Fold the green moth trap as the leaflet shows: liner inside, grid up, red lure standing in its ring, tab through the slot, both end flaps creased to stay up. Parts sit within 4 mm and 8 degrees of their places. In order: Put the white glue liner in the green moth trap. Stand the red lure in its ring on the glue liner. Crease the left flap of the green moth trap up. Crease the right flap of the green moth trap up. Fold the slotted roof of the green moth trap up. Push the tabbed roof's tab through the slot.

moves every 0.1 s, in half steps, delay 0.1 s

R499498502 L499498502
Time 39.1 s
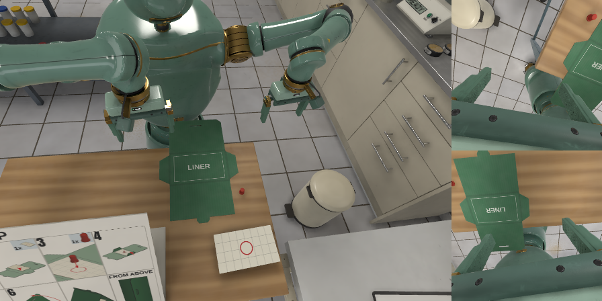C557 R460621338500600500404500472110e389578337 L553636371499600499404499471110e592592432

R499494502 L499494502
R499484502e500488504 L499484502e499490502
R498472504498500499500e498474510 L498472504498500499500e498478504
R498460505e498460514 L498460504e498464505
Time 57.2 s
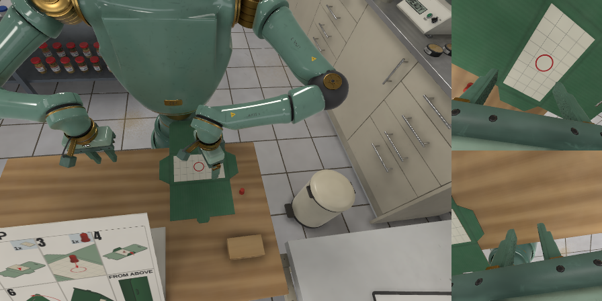C557 R423659339507600501401507487035e352614361 L500667343500600500451500587090e568593357

R500498500 L529496484500466500500
L529496484500466500495
L528498482500466500500
R500500500500498500500 L528498482501464498495
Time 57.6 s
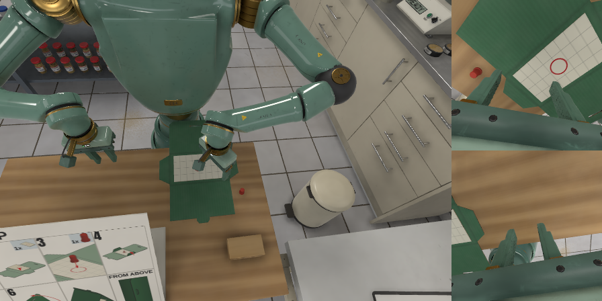C557 R423659339507600501401507487035e352613361 L506667339500600500430500571079e572591360

L527498484501464498500
R500498500 L529498484500466500495
L530498483498466499500
R500498500 L530498483498466499495
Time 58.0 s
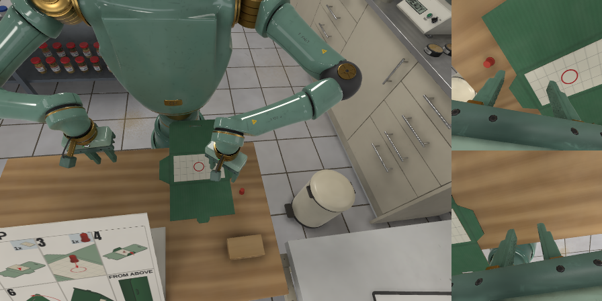C557 R423659339507600501401507486035e352613361 L512666335500600500413500550069e576590362

L528498482500466500500
L528498482500464500495
L529498484500464500500
R500498500 L529498484500466500494
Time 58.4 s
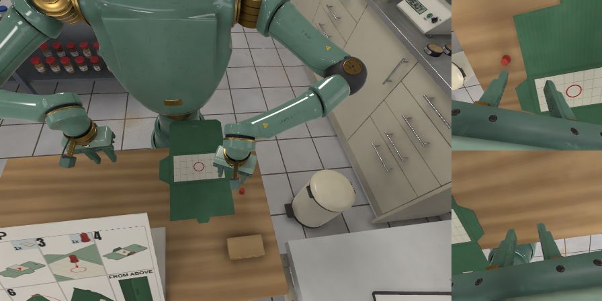C557 R423658339507600501401507486035e352613361 L518666331500600500403500525059e579589364

L527498484500466500500
L527502484500466500497
L526512485498470499500
L523520488498474499500
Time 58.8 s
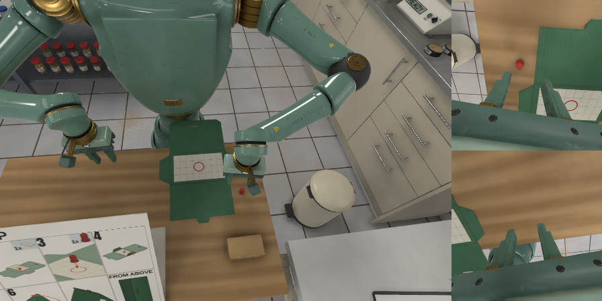C557 R423658339507600501401507486035e352613361 L525666328500600500400500499050e581588366

L512516492500484500500
L503506497
hold
R500498500
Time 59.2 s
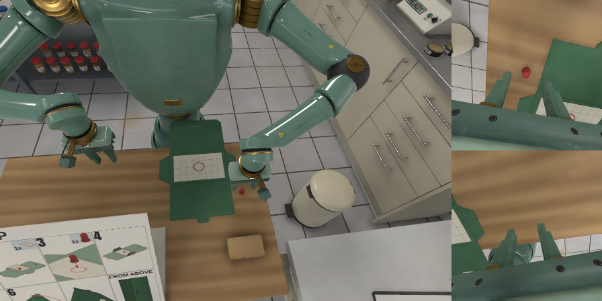C557 R423658339507600501401507486035e352613361 L528669326500600500401500487050e581589367

hold
hold
R505502502 L501524503
R512504503 L503548503
R514504502 L501548503
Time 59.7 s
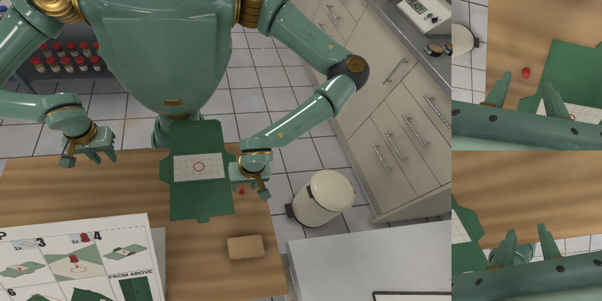C557 R424658339507600501401507486035e352613360 L528671326500600500401500487050e581590367

R513502501 L500536500
R512502503 L499518502
R514504504 L499504502500500500460
R514504502
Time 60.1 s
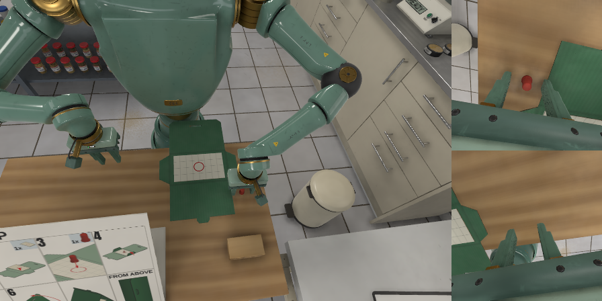C557 R427659339507600501401507486035e355615359 L528679326500600500401500487050e580595367

R513502501 L500500500
R513502501
R514504504 L500494500
R514504504 L500462500498500499497
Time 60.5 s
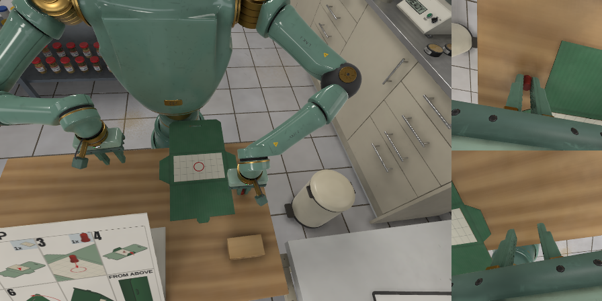C557 R430660339507600501401507486035e357616357 L528680326500600500401500487013e579595367

R514502504 L496432505
R514502504 L475430517500500500500
R512504503 L449448532
R513504501 L428472542
